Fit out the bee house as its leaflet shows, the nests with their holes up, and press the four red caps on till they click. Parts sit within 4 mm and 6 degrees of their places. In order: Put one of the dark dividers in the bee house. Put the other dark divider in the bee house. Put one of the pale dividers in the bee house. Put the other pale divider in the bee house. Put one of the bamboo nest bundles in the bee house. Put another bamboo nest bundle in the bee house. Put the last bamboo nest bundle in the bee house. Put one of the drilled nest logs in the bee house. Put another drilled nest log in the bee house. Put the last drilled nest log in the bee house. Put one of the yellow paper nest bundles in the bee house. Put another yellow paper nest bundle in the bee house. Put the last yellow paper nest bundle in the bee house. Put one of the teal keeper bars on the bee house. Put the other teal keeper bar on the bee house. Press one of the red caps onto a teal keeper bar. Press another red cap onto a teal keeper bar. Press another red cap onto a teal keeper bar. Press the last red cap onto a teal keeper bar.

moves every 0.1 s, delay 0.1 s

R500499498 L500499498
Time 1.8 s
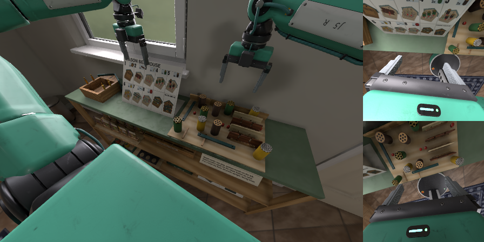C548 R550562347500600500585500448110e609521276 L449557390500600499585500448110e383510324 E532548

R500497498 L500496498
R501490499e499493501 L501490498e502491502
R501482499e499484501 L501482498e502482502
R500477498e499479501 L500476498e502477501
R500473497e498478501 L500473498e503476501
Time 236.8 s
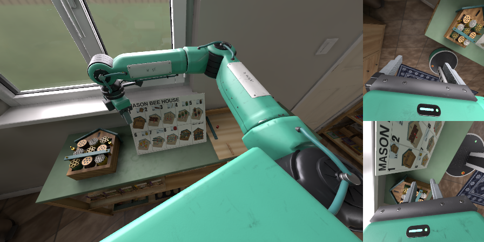C548 R444597339499600500571500429036e533544360 L336557266501600500588499548110e359510176 E472548

R554498520500486499500
R554499520500486499500e552501501
R554499520500486499500
R553499519500486500500
R554500519499487500500
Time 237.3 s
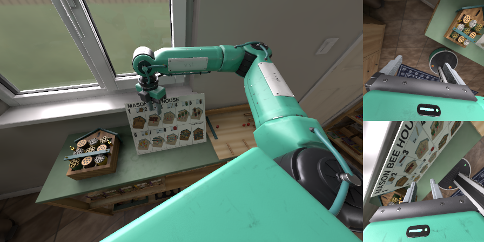C548 R473596350500600501587501451036e563544362 L335557266501600500588499548110e359510176 E472548

R554500519500487499500
R553500519500486499500
R552500519500486499500e549504483
R553500519500486500500e546504480
R553499519500486500500e544506478
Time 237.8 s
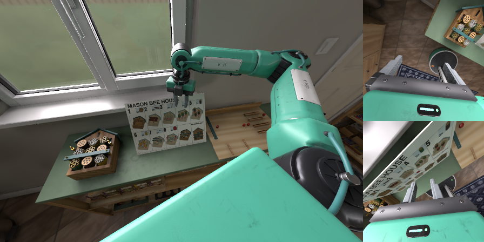C548 R502596361500600500597500475036e592549354 L335557266501600500588500548110e359510176 E472548

R553499519500487499500e540505477
R553501519500487499500
R551504518500486500500
R551509518500486500500
R549516518501487499500
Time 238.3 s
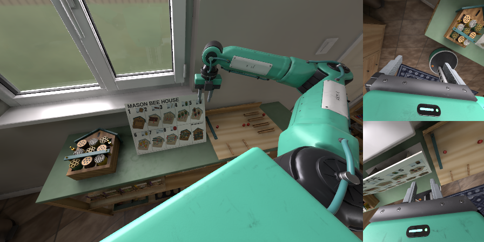C548 R530598371499600500600501502036e616552340 L335557266501600500588500548110e359510176 E472548

R543527515501489499500
R535536512500491499500
R523543508500494500500
R511545504501497500500
R505536500
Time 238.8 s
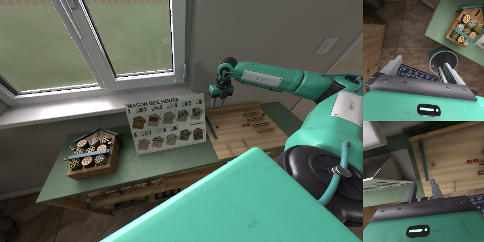C548 R549617379500600499598500519036e627558329 L335557266501600500588500548110e358510176 E472548

R501524499
R500510499500500500500
R500502499
hold
hold
R500506499
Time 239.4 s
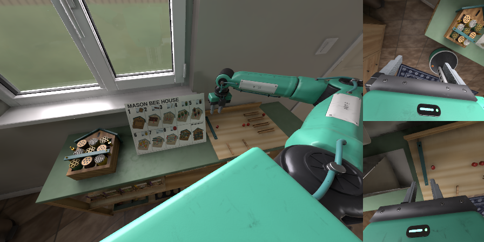C548 R549626379500600500598500519036e628560329 L335557266501600500588500548110e359510176 E472548

R501515499
R501522499e498502503
R501526499e497501504
R501527499
R501528499
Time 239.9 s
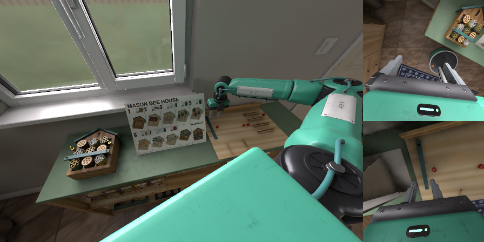C548 R549636379500600500598500519036e627560330 L335557266501600500588500548110e359510176 E472548

R501528499
R501528499
R501528499
R501527499
R501526499
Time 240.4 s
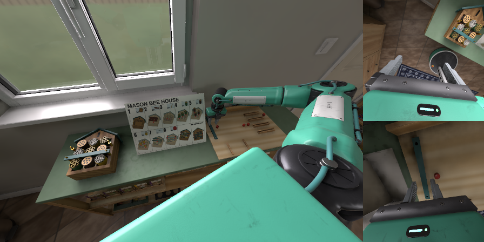C548 R550653378500600500598500519036e624564332 L335557266501600500588500548110e359510176 E472548

R501523499
R500515499
R500507499
R500502500
hold
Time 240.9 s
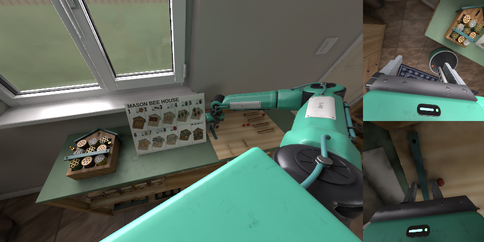C548 R550662378500600500598500519036e622567334 L335557266501600500588500548110e359510176 E472548

hold
R501499499501500500464
hold
R501499499500500500500
R500499499
R500498499
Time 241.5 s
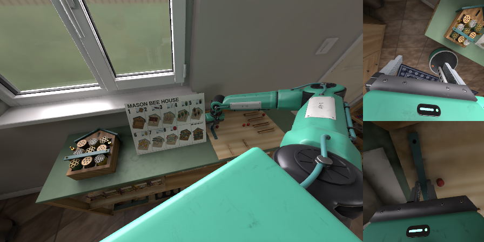C548 R550662378500600500598500519017e622567334 L335557266501600500588500548110e359510176 E472548

R500490499
R500480500
R500465499
R500453498
R501446499e508486493
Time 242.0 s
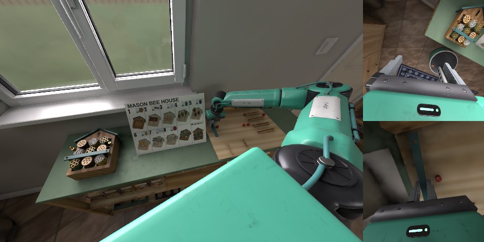C548 R550653378500600500598500519017e624565332 L335557266501600500588500548110e359510176 E472548

R501445499
R500444500
R500445500
R500444499
R499446498
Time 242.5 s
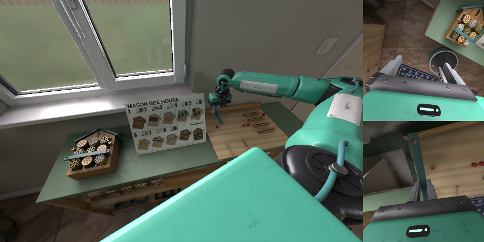C548 R550623379500600501598500519017e628559328 L335557266501600500588500548110e358510176 E472548

R491448496499502500500
R480452494499505500500e487489514
R467464490500509500500e478487522
R455476487500512500500
R449487485500513500500
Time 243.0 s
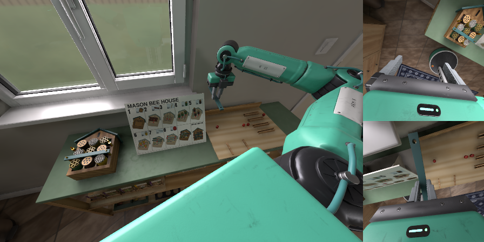C548 R541597376500600500599500512017e623554333 L335557266500600500588500548110e358510176 E472548

R447493484500514500500
R448498483500514501500
R448499483500514501500e459492526
R448499484500514501500e455492525
R448499484500514501500e452494523
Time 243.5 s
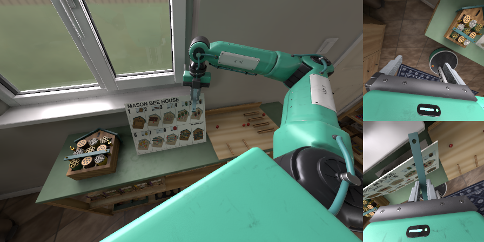C548 R512593368501600500599499485017e603549349 L335557266501600500588500548110e359510176 E472548

R447500483500514501500e452492520
R447499484500514501500
R448498484500514500500
R449499484500514500500
R449500484500514501500
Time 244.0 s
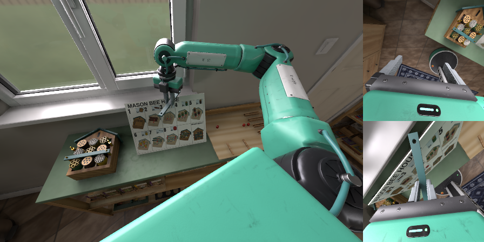C548 R483593359501600500591499459017e576545360 L335557266501600500588500548110e359510176 E472548

R449500484500514501500
R449500484500513501500
R448501484501513501500e445493498
R448502484501514501500
R449502484500514501500
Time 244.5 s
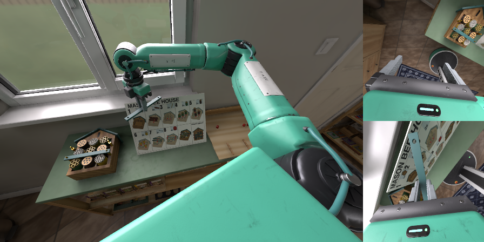C548 R453593350501600500577499436017e546543362 L335557266501600500588500548110e359510176 E472548

R449503484500514501500
R450505485500514501500
R450507485500514501500
R450509485501513501500
R451512485501513501500
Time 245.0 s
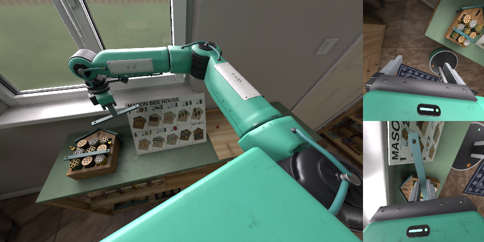C548 R424596342501600499557499418017e517543355 L335557266501600500588500548110e359510176 E472548

R452515486501513501500
R453520487501513500500
R455524487500513500500
R459530488500511501500
R464536490501510501500
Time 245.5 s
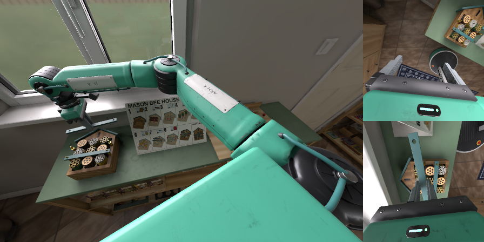C548 R397606334501600499534499406017e490549341 L336557266501600500588500548110e360510176 E472548

R473542493501508501500
R482544495501505501500
R492536498501502501500
R497523500501501501500
R501511501
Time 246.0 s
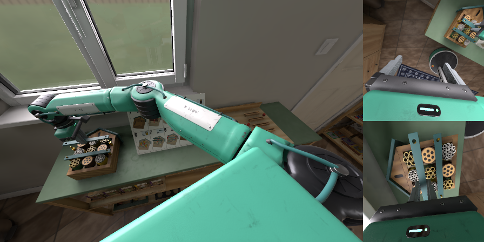C548 R383628330501600500522500402017e476562327 L336557266501600500588500548110e360510176 E472548

hold
hold
hold
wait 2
R503499500
hold
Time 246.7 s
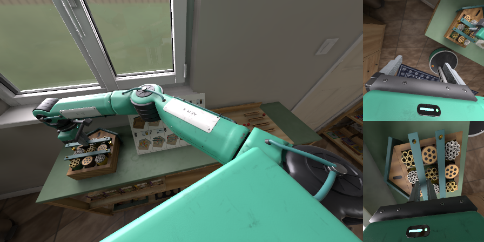C548 R383631330500600500521500402017e476564326 L336557266501600500588500548110e360510176 E472548

hold
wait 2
R502500499499500501500
R502502499
R502503500
R501504500
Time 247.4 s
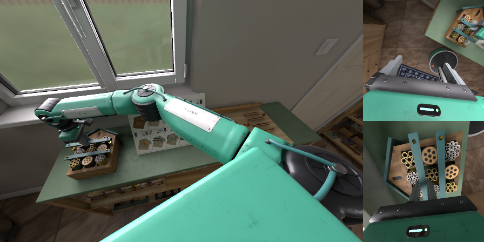C548 R383632330500600499521499402017e476564327 L336557266501600500588500548110e360510176 E472548

R501504499
R502505499
R502505500
R502504500
R502504500
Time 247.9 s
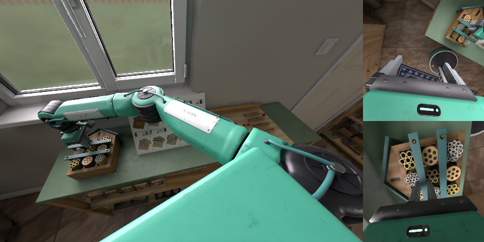C548 R383635330500600499521499402017e476566327 L336557266501600500588500548110e360510176 E472548

R502504499
R502505499
R502504499
hold
hold
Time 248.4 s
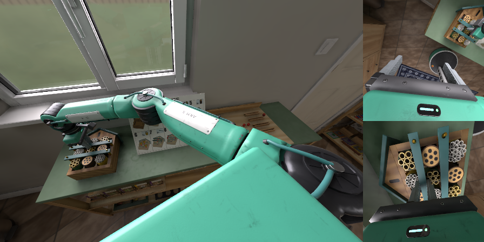C548 R383637330500600499521500402017e476567326 L336557266501600500588500548110e360510176 E472548

R502499500
hold
hold
hold
R502499499500500500511
hold
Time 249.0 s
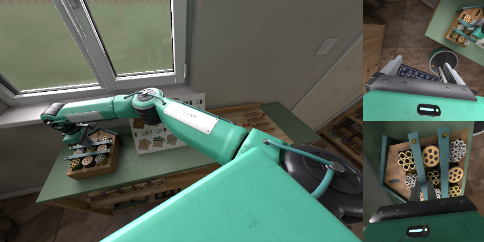C548 R383637330500600499521499402017e476567326 L336557266501600500588500548110e360510176 E472548

hold
R502493500
R504486500
R508473501500499500500
R513459503500498500500
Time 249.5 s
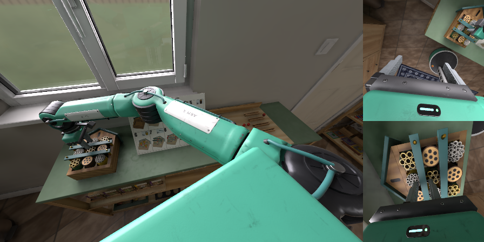C548 R383635330500600499522499402028e476566327 L336557266501600500588500548110e360510176 E472548

R521453505500497500500
R530455507500496500500
R537460510500495500500
R542466512500495500506
R546472512499494500500
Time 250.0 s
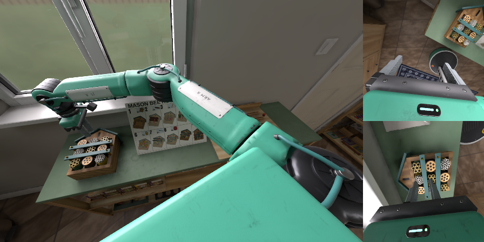C548 R396612334499600500528500404028e490552341 L336557266501600500588500548110e360510176 E472548

R549477513499493499500
R551481514500493499500
R552484513500493500500
R553487514499493500500
R553490514499493499500
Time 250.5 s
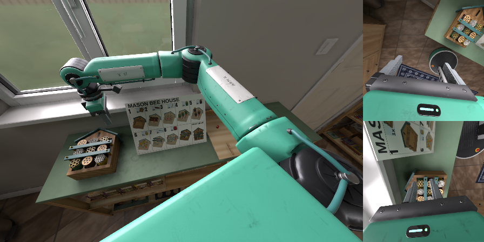C548 R422600341499600500540501408034e515545355 L336557266501600500588499548110e360510176 E472548

R553492514500493499500
R553493514500493499500
R553494515499493499500
R554496515499493499500
R555498515500493500500e553502502
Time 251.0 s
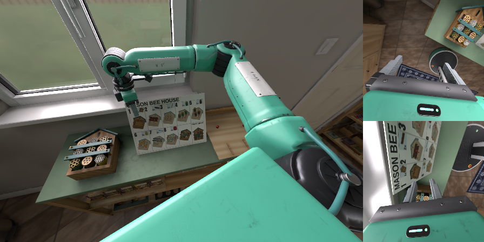C548 R450596349499600500552500414034e543544362 L335557266501600500588499548110e359510176 E472548

R554498515500493500500e553502499
R554499514500493499500e550503496
R553500514500493499500e549504493
R553500515500493499500e550504490
R554499515500492499500
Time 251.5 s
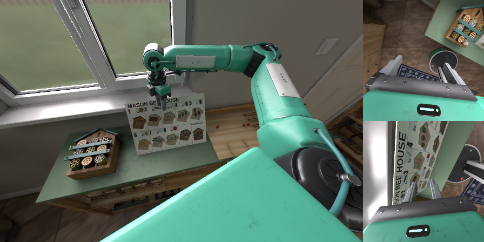C548 R479595357500600500563500422034e573545360 L335557266501600500588499548110e359510176 E472548

R554499514500493500500
R553499514500493500500
R553500514500493499500
R553501514500493499500
R552503514500493500500
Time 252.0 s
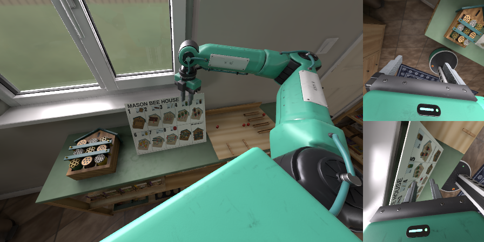C548 R508595366500600500573500432034e600549350 L335557266501600500588500548110e359510176 E472548

R552505514500493500500e537505474
R552508514500493499500
R551512513500493499500
R549519513500494499500
R545526512500494500500
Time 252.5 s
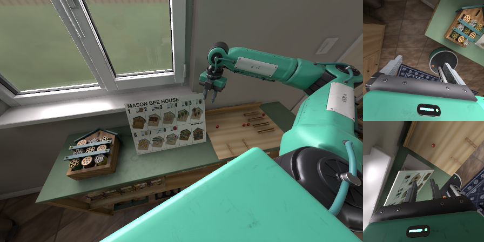C548 R537599374500600500582500443034e621553335 L335557266501600500588500548110e359510176 E472548

R539533510500495500500
R534539509500496499500
R527544507501496499500
R519548505501497500500
R512550502
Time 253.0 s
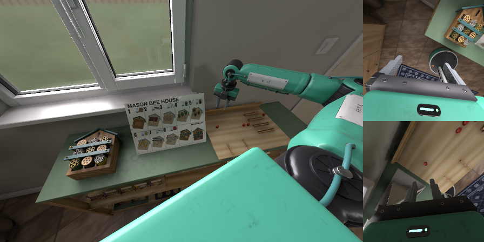C548 R557619380500600500587500451034e631558324 L335557266501600500588500548110e358510176 E472548

R507549501
R503547500
R501544499e492504511
R500535499
R500524500
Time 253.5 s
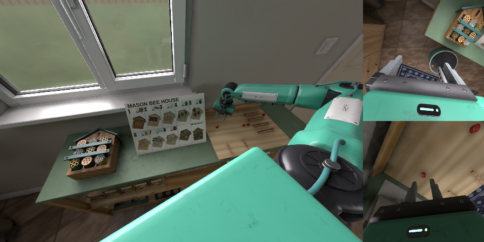C548 R560647380500600499588500452034e630561326 L335557266501600500588500548110e358510176 E472548

R501514498500499500500
hold
hold
hold
hold
hold
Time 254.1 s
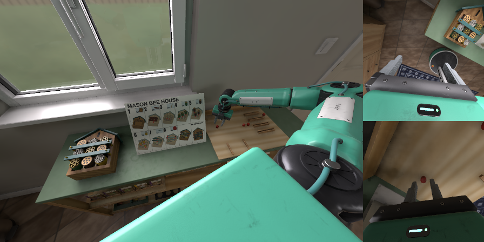C548 R560654380500600500588500453034e629562328 L335557266501600500588500548110e359510176 E472548

R498499499
hold
hold
hold
R501505499
R502511499
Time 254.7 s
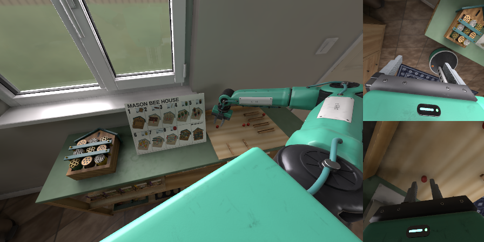C548 R560654380500600500588500452034e628562328 L335557266501600500588500548110e359510176 E472548

R501513499
R501512500
R500509499
R500505499
hold
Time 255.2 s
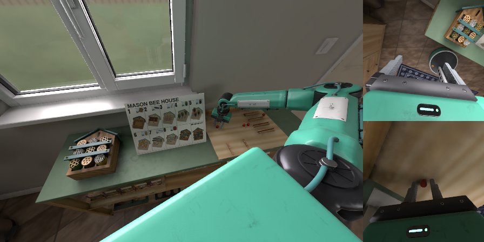C548 R560660380500600500588500452034e627564329 L335557266501600500588500548110e359510176 E472548

hold
R500499499501501500466
hold
R501499499500500500500
hold
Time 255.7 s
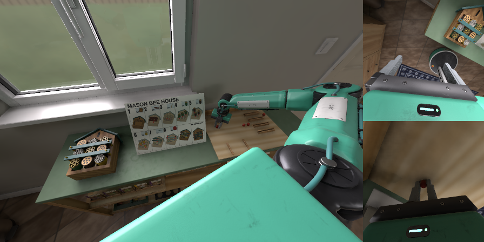C548 R560661380500600500588500452017e627564329 L335557266501600500588500548110e359510176 E472548

R500498500
R500491500
R500481499
R500466499
R500453499
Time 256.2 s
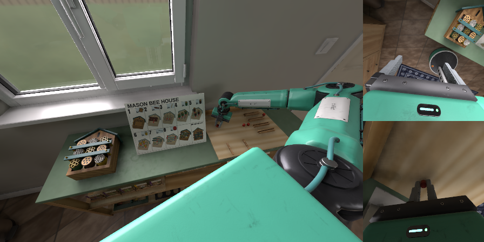C548 R560657380500600500588500452017e628563328 L335557266501600500588500548110e359510176 E472548

R500447498
R499446498
R495446498
R490447497
R483449495
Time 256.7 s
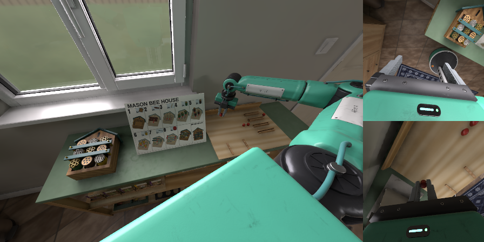C548 R559629380500600500588500452017e632559323 L335557266501600500588500548110e358510176 E472548

R477452492e489492512
R469458490e485490518 Le500497501
R462464488e481490522
R457470487
R454477486
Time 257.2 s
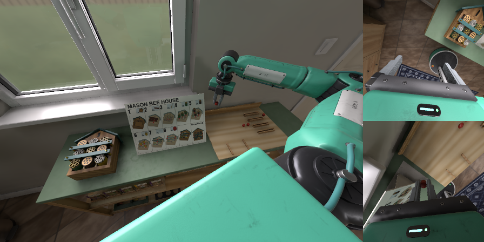C548 R544604376500600501588500452017e626555331 L335557266501600500588500548110e358510176 E472548

R451484484
R450489484
R449493484e461491528
R448495484e457490527
R448497484e455492525
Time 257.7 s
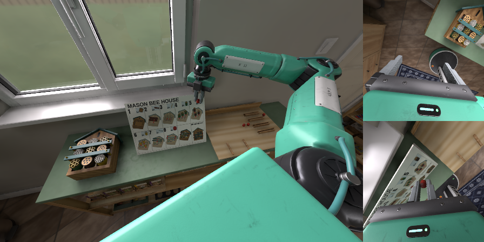C548 R518596368501600500588499452017e608550346 L335557266501600500588500548110e359510176 E472548

R449500484e455493522
R449500484
R449499484500500501500
R449499484
R449500484
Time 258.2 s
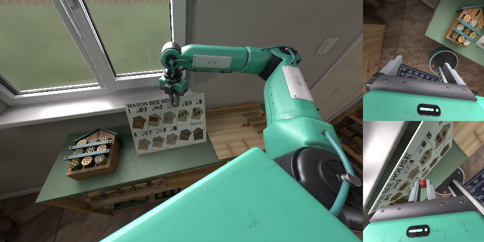C548 R489595359501600500588499452017e581546358 L335557266501600500588500548110e359510176 E472548

R449501484
R449502484e446495505
R449502484
R449503485
R450506485
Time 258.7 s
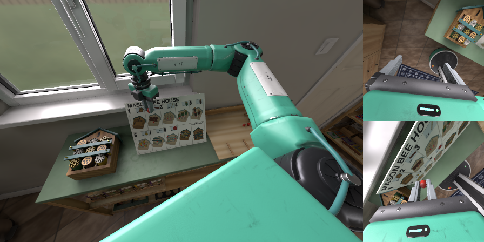C548 R460596351501600500588499452017e552544362 L335557266501600500588500548110e359510176 E472548

R451508485
R451511485
R452513485
R453517485
R454521486
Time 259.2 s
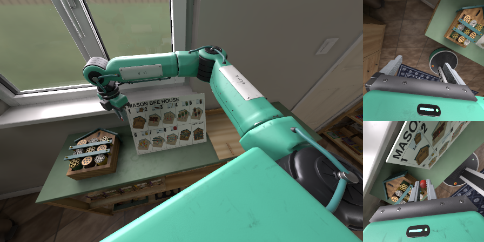C548 R431602342501600500588499452017e523547358 L335557266501600500588500548110e359510176 E472548

R458527487
R463532489
R471539492
R481542495
R491535498
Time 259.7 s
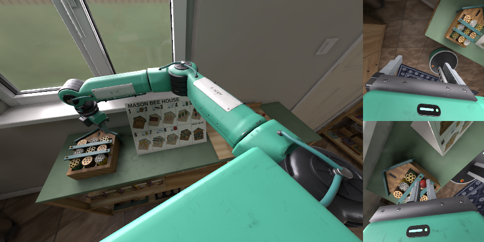C548 R409619336501600500588499452017e501557349 L336557266501600500588500548110e360510176 E472548

R498523499
R501511499
hold
hold
hold
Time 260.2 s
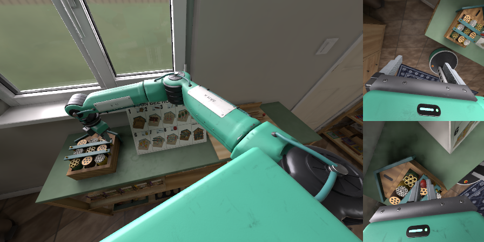C548 R406630335500600500588500452017e498563347 L336557266501600500588500548110e360510176 E472548

hold
R502499501
R503499501
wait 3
R501499499
R501501498499499500500
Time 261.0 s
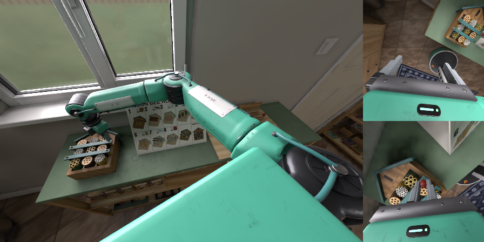C548 R406630335500600500588500452017e498563347 L336557266501600500588500548110e360510176 E472548

R501503498
R501504499
R501504500
R502505500
R502505499
